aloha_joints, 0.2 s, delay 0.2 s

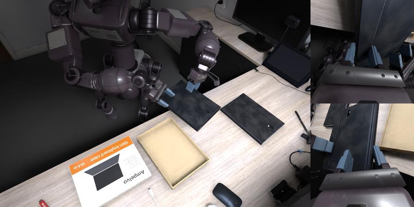R joints 96 -5 -66 80 -144 46 38, 498 426 102, 11 84 -53, 92 -28 -26, 55. L joints -21 46 56 130 87 -81 -126, 380 529 92, 33 -24 -91, 76 -51 41, 35. Torso joints 90. Camera 1123 522 844, -61 -16 -78, -25 97 0
[-0.359, 0.810, 0.979, 2.268, 1.517, -1.422, -2.197, 0.37, 1.682, -0.087, -1.152, 1.393, -2.513, 0.799, 0.665, 0.59, 0.090]

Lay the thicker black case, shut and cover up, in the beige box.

[-0.135, 1.033, 0.809, 2.134, 1.518, -1.399, -2.134, 0.35, 1.731, -0.043, -1.102, 1.262, -2.388, 0.702, 0.561, 0.56, 0.090]
